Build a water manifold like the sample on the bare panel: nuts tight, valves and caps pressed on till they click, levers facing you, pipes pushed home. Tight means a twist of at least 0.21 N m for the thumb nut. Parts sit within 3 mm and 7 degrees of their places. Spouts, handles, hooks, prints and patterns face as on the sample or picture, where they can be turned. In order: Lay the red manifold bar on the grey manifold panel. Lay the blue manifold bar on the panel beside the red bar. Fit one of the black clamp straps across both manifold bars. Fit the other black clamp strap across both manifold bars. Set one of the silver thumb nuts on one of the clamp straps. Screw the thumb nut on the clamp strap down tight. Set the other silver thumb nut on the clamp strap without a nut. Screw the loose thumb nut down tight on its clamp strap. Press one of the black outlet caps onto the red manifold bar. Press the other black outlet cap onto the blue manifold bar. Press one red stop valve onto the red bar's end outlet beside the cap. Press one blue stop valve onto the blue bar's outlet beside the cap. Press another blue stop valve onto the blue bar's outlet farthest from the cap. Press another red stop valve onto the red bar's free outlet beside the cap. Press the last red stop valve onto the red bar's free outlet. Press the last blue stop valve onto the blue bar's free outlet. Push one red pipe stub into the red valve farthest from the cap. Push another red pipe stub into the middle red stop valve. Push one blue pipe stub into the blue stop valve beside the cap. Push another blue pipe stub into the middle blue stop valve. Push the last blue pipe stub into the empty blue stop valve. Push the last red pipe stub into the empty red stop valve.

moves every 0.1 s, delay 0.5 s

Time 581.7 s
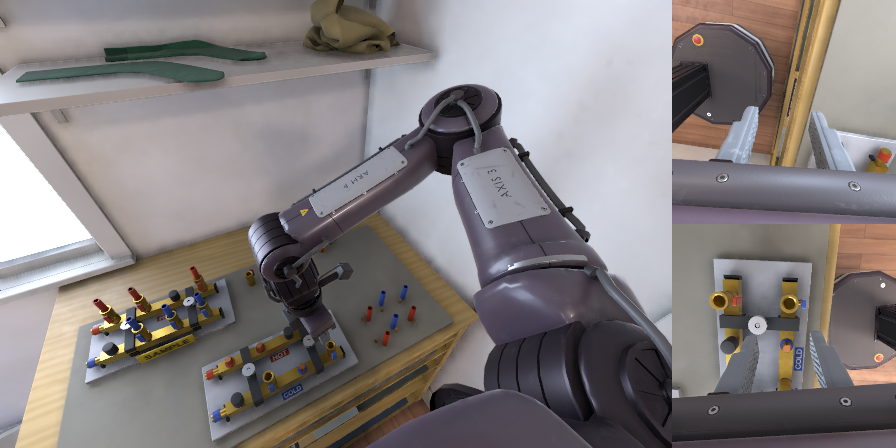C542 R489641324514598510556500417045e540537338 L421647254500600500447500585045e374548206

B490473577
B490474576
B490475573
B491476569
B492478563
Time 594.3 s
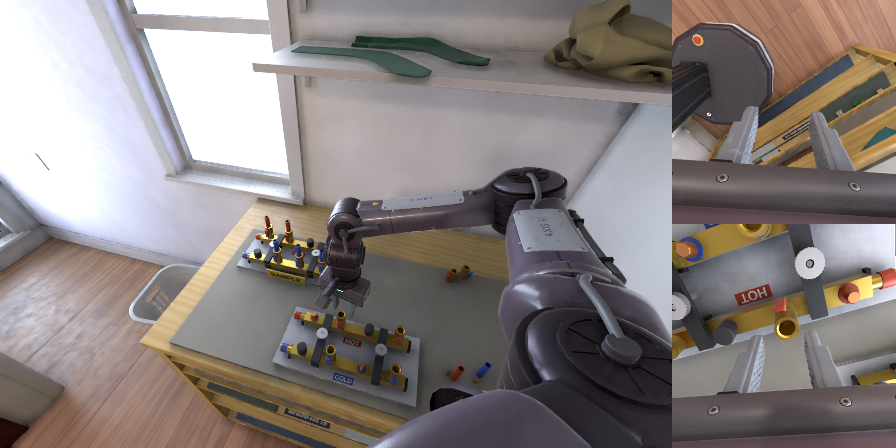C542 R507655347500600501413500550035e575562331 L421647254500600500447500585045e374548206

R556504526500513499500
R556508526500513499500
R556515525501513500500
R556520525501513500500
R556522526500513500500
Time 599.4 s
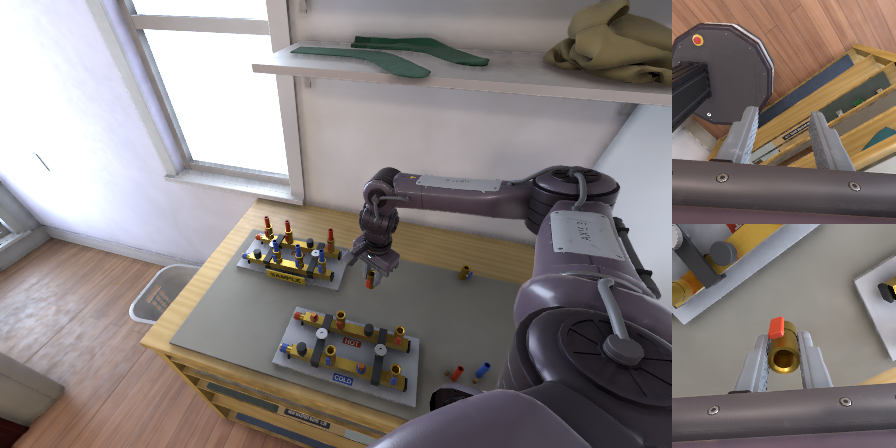C542 R516653362500600500426500567023e578561329 L421647254500600500447500585045e373548206

R474524489500494501500
R490524495500497501500
R499516499
R502507499
hold
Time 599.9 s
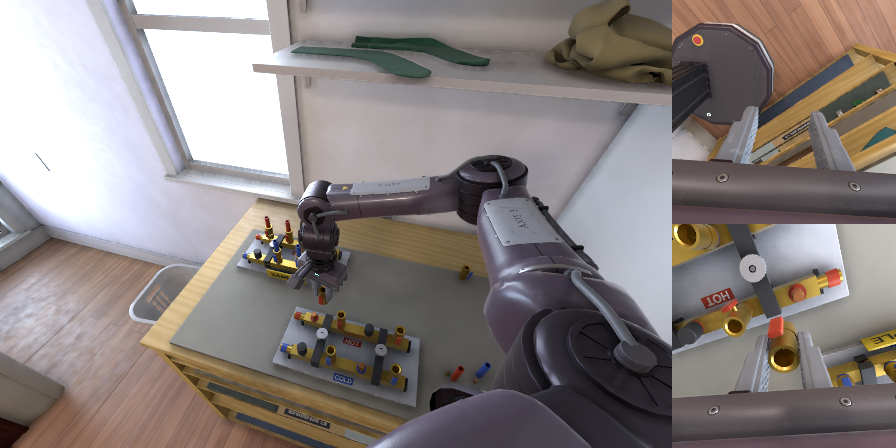C542 R487656351501600500413501549023e554562338 L421647254500600500447500585045e374548206

R501499499
hold
hold
hold
hold
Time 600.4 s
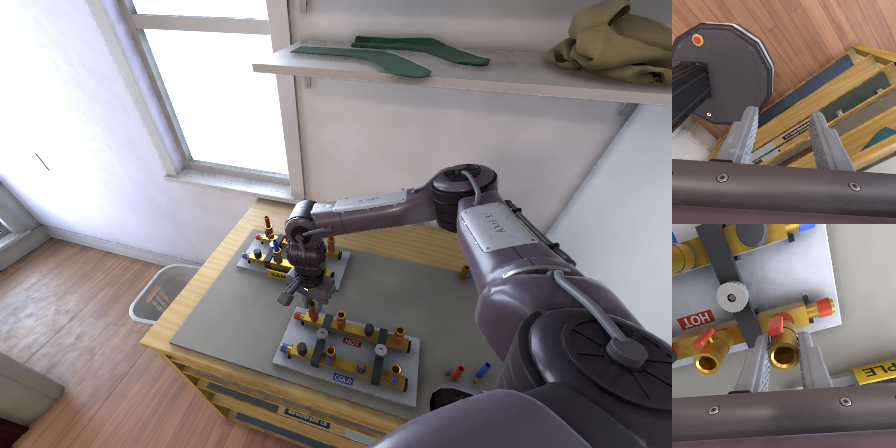C542 R484664350500600500412500547023e550565338 L421647254500600500447500585045e373548206

R502499500
hold
R501499499
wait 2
R500499498
R499500498501501500500
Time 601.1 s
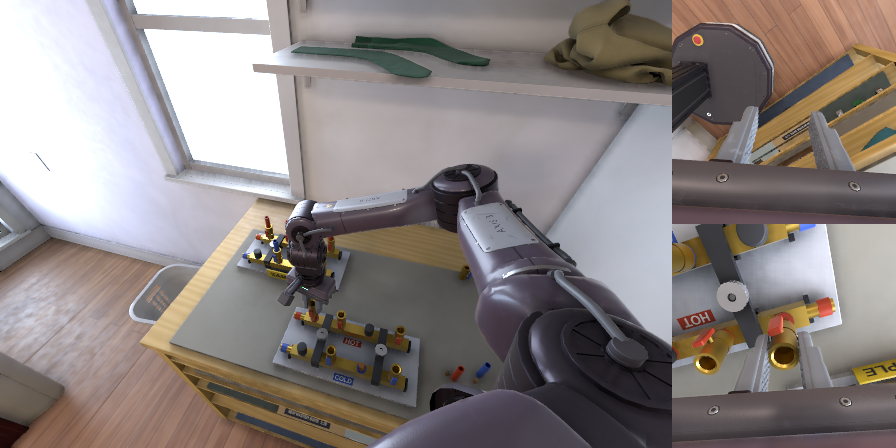C542 R484664350500600500412500547023e551565338 L421647254500600500447500585045e374548206

R499505498
R500510498500501500500
R501513499
R501515499
R500516499
R500517498
R500519498
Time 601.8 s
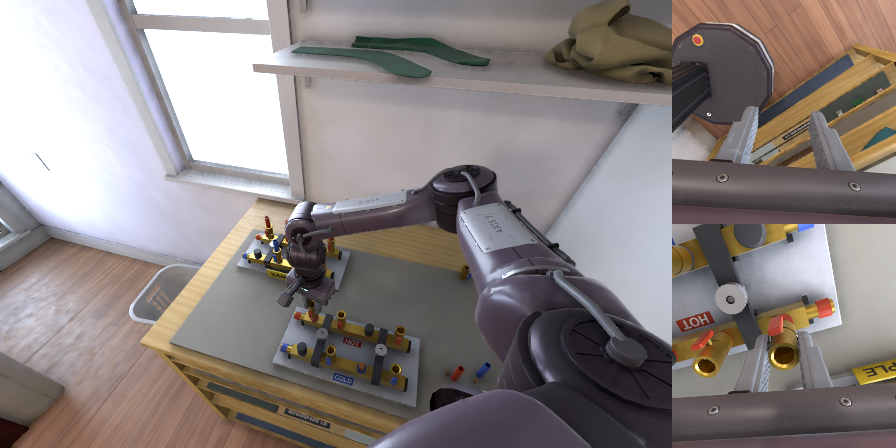C542 R483666350500600500412500548023e550567338 L421647254500600500447500585045e374548206

R501521498
hold
R500514497
R500510497
R500504497
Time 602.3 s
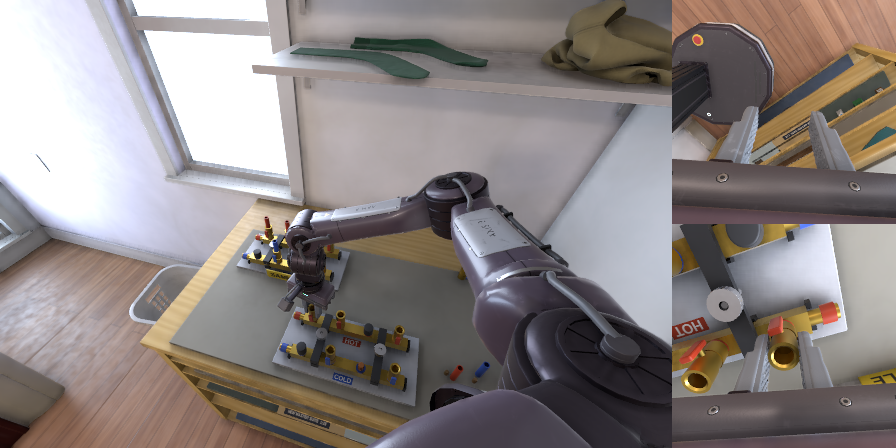C542 R483671352500600500413500549024e547569339 L420648255500600501447500585045e373549208

R500499497
R500495497
R499494497
hold
R499494497
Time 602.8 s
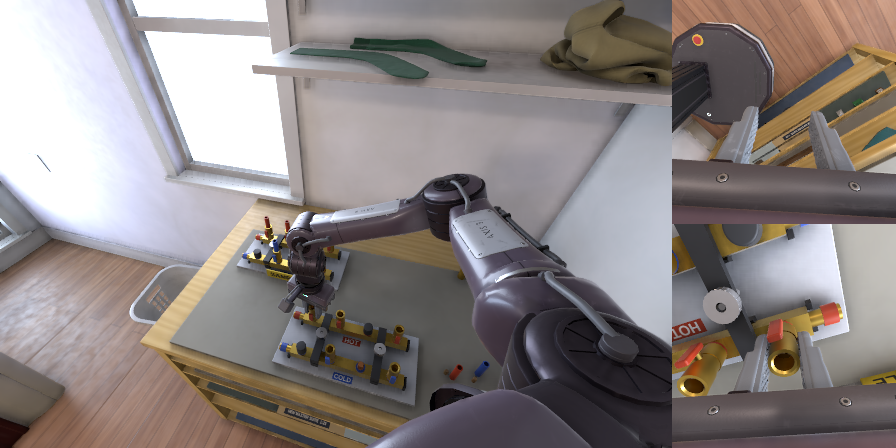C542 R483672352500600501413500549024e548569338 L420648255500600500447500585045e373549208

hold
hold
R499496497
R499499497500499500512
hold
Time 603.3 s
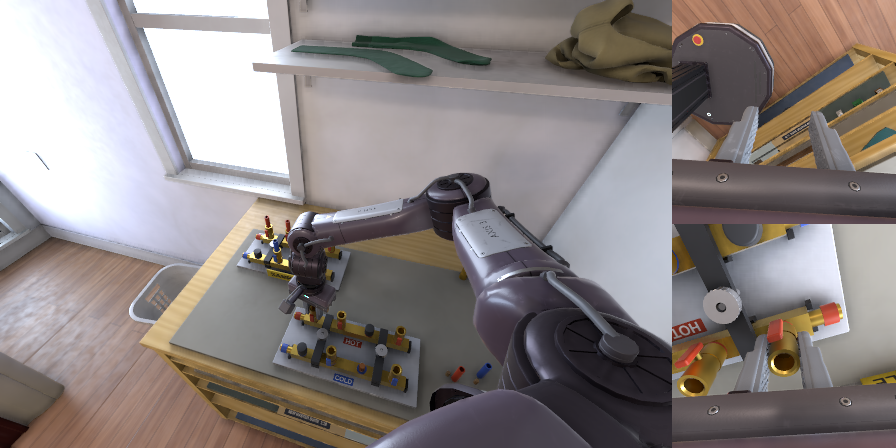C542 R484671350500600501413500549023e549569337 L421647254500600500447500585045e374548205

hold
hold
hold
hold
R501498499
R501493500
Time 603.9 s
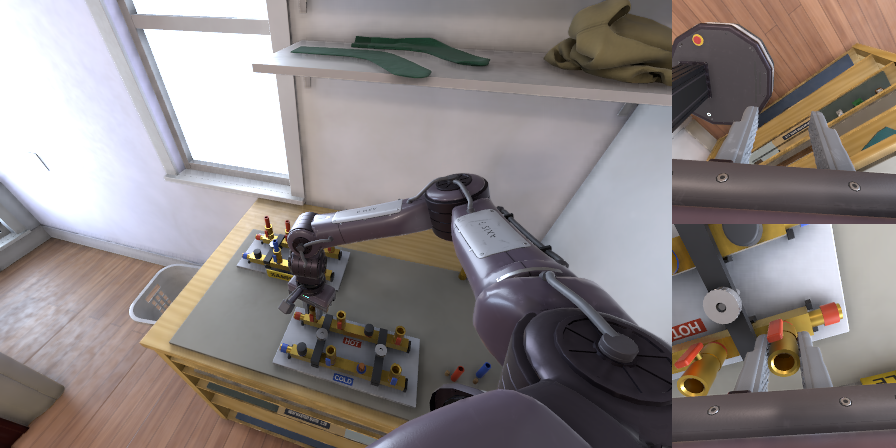C542 R484672350500600501413500549023e549569337 L421647254500600500447500585045e373548206

R501485500
R503471500
R508459501e511480502
R524460507500498500500
R542469513499496500500
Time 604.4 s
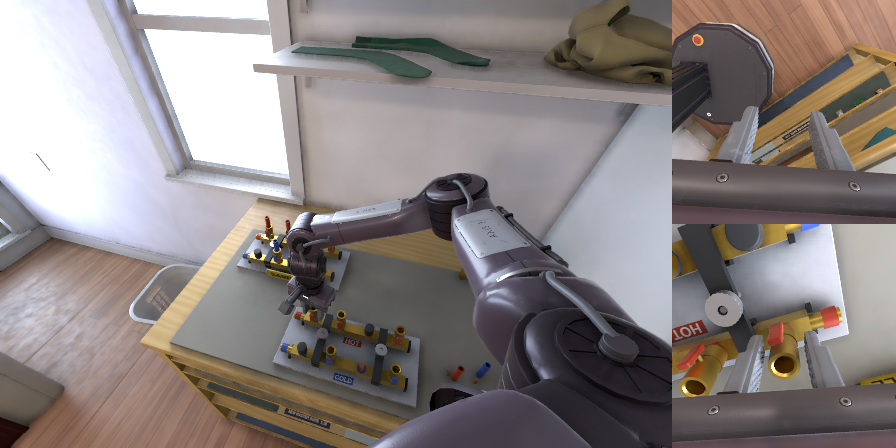C542 R484670350500600500412500548035e549569337 L421647254500600500447500585045e374548206

R554482518499495500500
R559493520500494500503
R560499520500493499500
R559500519500494499500
R559500519500494500500
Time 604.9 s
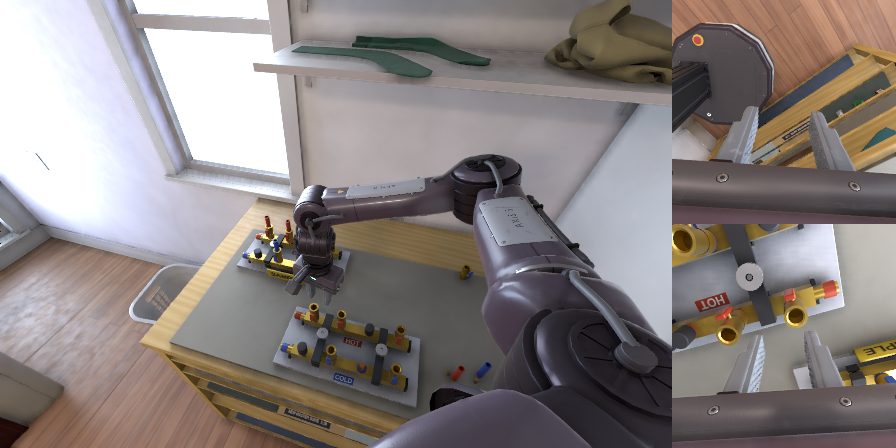C542 R494652353500600500411500545035e562559336 L421647254501600500447500585045e374548206

R559500519500494500500
R559504519500494500500
R559509520500494500500
R559513519500494499500
R559515520501494499500
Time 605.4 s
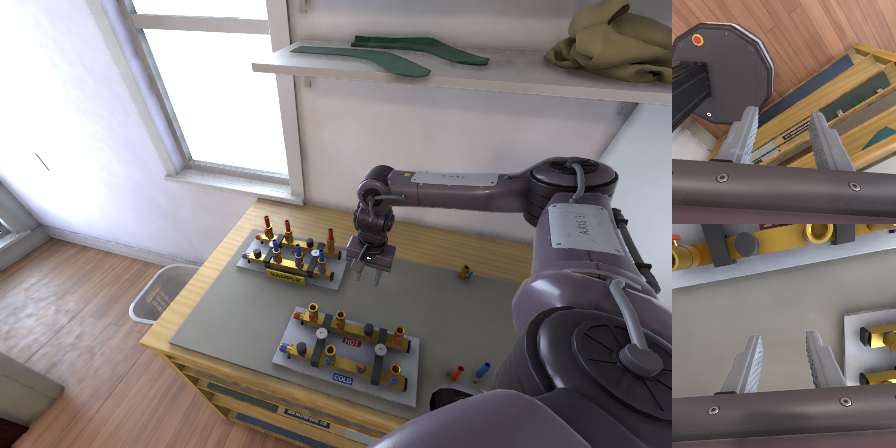C542 R530651365500600500406500533038e584557326 L421647254500600500447500585045e373548206

R558516519501494500500
R558516519501493500500e500500502
R559516519500493500500
R558515520500494500500
R557516518501494499500
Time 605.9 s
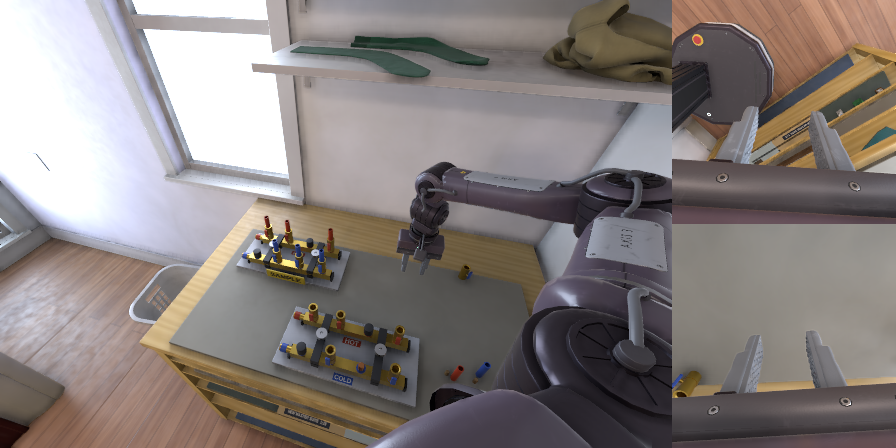C542 R559657375500600500403500523038e594557317 L421647255500600500447500585045e373548206

R552515517501495499500
R539510512501496500500
R524505507
R511501502500499499500
hold
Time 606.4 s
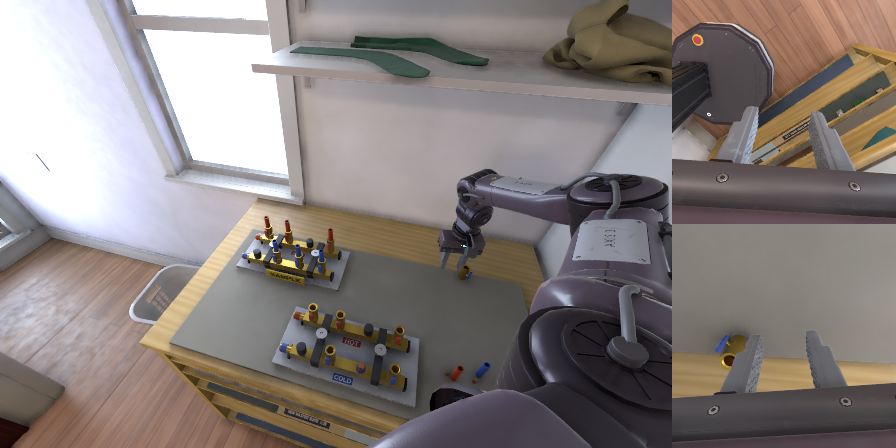C542 R595667387500600500401500510038e590560321 L420647254500600500447500585045e373548206

hold
R500499498
R500499499501501500511
R500499499501505500500
R500499498500512500500
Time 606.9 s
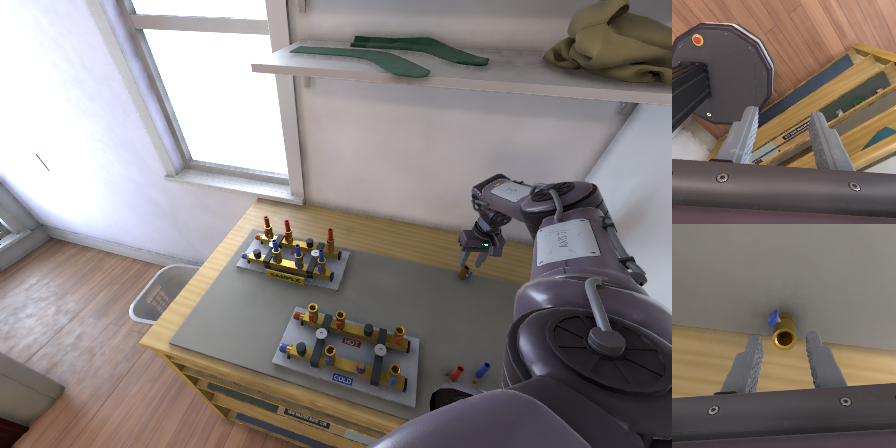C542 R604670390500600499400500507038e582566325 L420647254500600500447500585045e373548206

R500498498500525500500
R500498498500538500500
R501499498500545500500
R501500498501545500500
R500506499501539500500e492509503
